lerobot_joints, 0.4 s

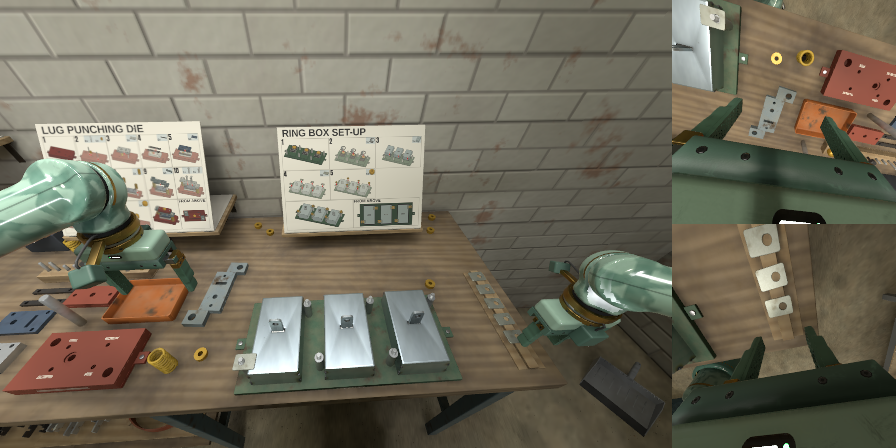R joints 26 91 -45 119 101 -80 -127, 322 -440 75, 0 1 -100, 0 -100 -1, 57. L joints 74 65 -64 117 129 -125 94, 407 319 198, -1 1 -100, -1 100 1, 110. Torso joints 375. Base. Camera 138 -4 570, 76 -4 -65, -5 -100 0
{"right_j1.pos": 25.7, "right_j2.pos": 90.6, "right_j3.pos": -45.0, "right_j4.pos": 119.0, "right_j5.pos": 101.4, "right_j6.pos": -80.4, "right_j7.pos": -126.5, "right_grip.pos": 52, "left_j1.pos": 74.2, "left_j2.pos": 65.4, "left_j3.pos": -64.3, "left_j4.pos": 117.1, "left_j5.pos": 129.1, "left_j6.pos": -125.0, "left_j7.pos": 94.0, "left_grip.pos": 100, "t1.pos": 374.6, "forward.pos": 0.0, "left.pos": 0.0, "turn_left.pos": 0.0}

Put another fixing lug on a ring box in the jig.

{"right_j1.pos": 26.1, "right_j2.pos": 84.7, "right_j3.pos": -44.7, "right_j4.pos": 114.5, "right_j5.pos": 99.4, "right_j6.pos": -83.4, "right_j7.pos": -126.3, "right_grip.pos": 52, "left_j1.pos": 74.2, "left_j2.pos": 65.3, "left_j3.pos": -64.3, "left_j4.pos": 117.0, "left_j5.pos": 129.1, "left_j6.pos": -125.0, "left_j7.pos": 93.9, "left_grip.pos": 100, "t1.pos": 374.6, "forward.pos": 0.0, "left.pos": 0.0, "turn_left.pos": 0.0}
